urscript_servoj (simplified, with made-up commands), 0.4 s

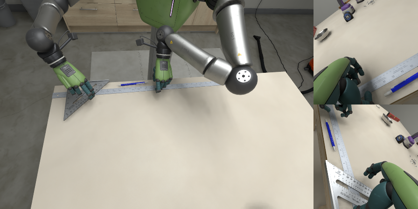R joints 54 38 -55 93 85 -71 -39, 539 -108 39, 1 0 -100, 15 99 0, 76, tips 15 1 124, 24 92 126, 6 93 125, -10 40 66, -21 39 60. L joints 69 37 -103 142 31 -115 142, 344 132 18, 8 -10 -99, -79 -61 -1, 25, tips 16 -19 106, 16 -75 107, 6 -44 75, -10 -40 66, -21 -39 59. Camera 758 295 604, -48 -16 -86, -47 88 10
right: servoj([0.9393, 0.6574, -0.9595, 1.6194, 1.4794, -1.2446, -0.6878])
right: rq_move(54)
right: set_thumb([0.015, 0.001, 0.124])
right: set_index([0.024, 0.092, 0.126])
right: set_middle([0.006, 0.093, 0.125])
right: set_ring([-0.010, 0.040, 0.066])
right: set_little([-0.021, 0.039, 0.060])
left: servoj([1.1962, 0.6383, -1.7979, 2.4775, 0.5416, -2.0021, 2.4736])
left: rq_move(188)
left: set_thumb([0.016, -0.019, 0.106])
left: set_index([0.016, -0.075, 0.107])
left: set_middle([0.006, -0.044, 0.075])
left: set_ring([-0.010, -0.040, 0.066])
left: set_little([-0.021, -0.039, 0.059])

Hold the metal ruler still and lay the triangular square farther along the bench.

right: servoj([0.9179, 0.6587, -0.9631, 1.6156, 1.4703, -1.2262, -0.7001])
right: rq_move(55)
right: set_thumb([0.015, 0.002, 0.125])
left: servoj([1.1803, 0.6464, -1.8177, 2.4661, 0.5093, -1.9848, 2.4716])
left: set_thumb([0.016, -0.019, 0.107])
left: set_ring([-0.010, -0.040, 0.067])
